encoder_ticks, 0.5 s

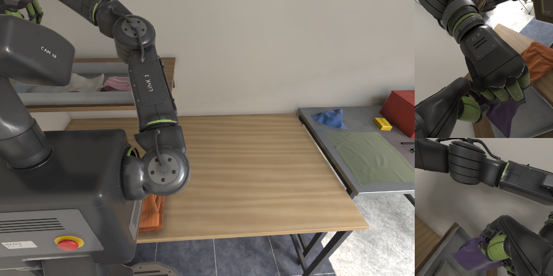R joints 125 -10 -78 48 122 -68 -31, 447 223 575, 28 17 -95, -6 98 16, 0, tips 16 44 122, 21 60 126, 3 58 126, -13 51 121, -28 53 109. L joints 131 23 -94 33 126 -108 -68, 531 230 598, 21 17 -96, -6 99 16, 0, tips 17 -45 122, 22 -59 126, 4 -58 125, -13 -52 121, -28 -54 109. Torso joints 471. Base. Camera -264 -274 777, 76 -6 -65, -7 -100 1
3474,1939,1161,2589,3432,1278,1696,0,16,44,122,21,60,126,3,58,126,-13,51,121,-28,53,109,3537,2311,979,2419,3485,823,1275,0,17,-45,122,22,-59,126,4,-58,125,-13,-52,121,-28,-54,109,471,0,0,2048

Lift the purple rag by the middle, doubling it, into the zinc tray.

3474,1940,1161,2590,3432,1279,1696,0,19,68,110,20,40,118,4,50,122,-13,51,121,-28,53,109,3537,2311,979,2419,3485,823,1276,0,19,-66,110,20,-40,118,4,-50,121,-13,-52,121,-28,-54,109,471,0,0,2048
